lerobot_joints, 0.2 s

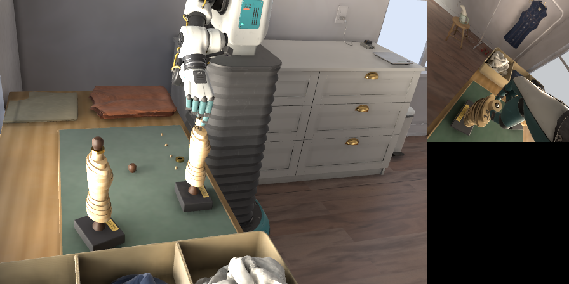R joints 42 17 93 18 -97 1, 589 -332 289, -1 1 -100, 100 0 -1, 12, tips 15 27 124, 15 62 125, 7 45 63, -10 43 56, -22 42 50. Torso joints 382. Base. Camera 1642 -700 822, -82 32 -47, 30 95 11
{"j1.pos": 42.2, "j2.pos": 17.3, "j3.pos": 93.1, "j4.pos": 17.5, "j5.pos": -97.4, "j6.pos": 1.3, "grip.pos": 12, "thumb_x.pos": 14.8, "thumb_y.pos": 27.1, "thumb_z.pos": 123.7, "index_x.pos": 15.4, "index_y.pos": 62.1, "index_z.pos": 125.0, "middle_x.pos": 6.6, "middle_y.pos": 45.1, "middle_z.pos": 62.6, "ring_x.pos": -10.0, "ring_y.pos": 43.3, "ring_z.pos": 55.5, "little_x.pos": -21.9, "little_y.pos": 41.7, "little_z.pos": 50.4, "t1.pos": 381.8, "forward.pos": 0.0, "left.pos": 0.0, "turn_left.pos": 0.0}

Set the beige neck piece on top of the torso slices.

{"j1.pos": 40.9, "j2.pos": 17.3, "j3.pos": 92.8, "j4.pos": 17.5, "j5.pos": -95.8, "j6.pos": 1.2, "grip.pos": 0, "thumb_x.pos": 16.1, "thumb_y.pos": 37.2, "thumb_z.pos": 121.5, "index_x.pos": 17.3, "index_y.pos": 51.6, "index_z.pos": 121.7, "middle_x.pos": 6.5, "middle_y.pos": 45.2, "middle_z.pos": 62.6, "ring_x.pos": -10.1, "ring_y.pos": 43.6, "ring_z.pos": 55.4, "little_x.pos": -21.5, "little_y.pos": 41.7, "little_z.pos": 50.4, "t1.pos": 381.8, "forward.pos": 0.1, "left.pos": -0.2, "turn_left.pos": 0.0}
